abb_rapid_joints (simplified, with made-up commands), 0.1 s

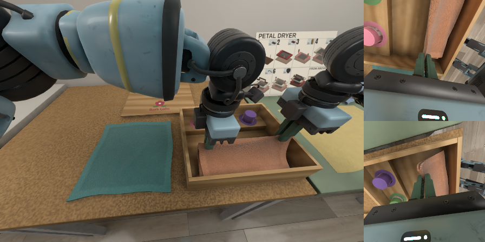R joints 135 61 -84 120 104 -101 -35, 431 -282 105, 0 0 -100, -100 -9 0, 5. L joints 145 3 -95 96 -67 84 6, 406 -72 104, -1 -1 -100, -100 -9 1, 4. Torso joints 332. Base. Head 0 45. Camera 220 0 374, 71 0 -71, 0 -100 0
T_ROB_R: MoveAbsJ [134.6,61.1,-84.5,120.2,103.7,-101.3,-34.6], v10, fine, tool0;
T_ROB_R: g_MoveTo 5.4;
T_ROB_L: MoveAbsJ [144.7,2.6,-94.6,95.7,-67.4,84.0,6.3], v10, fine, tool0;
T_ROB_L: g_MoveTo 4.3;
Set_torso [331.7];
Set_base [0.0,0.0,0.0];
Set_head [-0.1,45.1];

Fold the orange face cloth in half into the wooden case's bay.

T_ROB_R: MoveAbsJ [131.4,59.1,-85.7,116.3,99.5,-98.9,-36.9], v200, fine, tool0;
T_ROB_R: g_MoveTo 4.6;
T_ROB_L: MoveAbsJ [141.9,2.5,-96.8,92.5,-70.2,83.2,2.8], v200, fine, tool0;
T_ROB_L: g_MoveTo 0.0;
Set_base [-0.1,0.1,0.0];
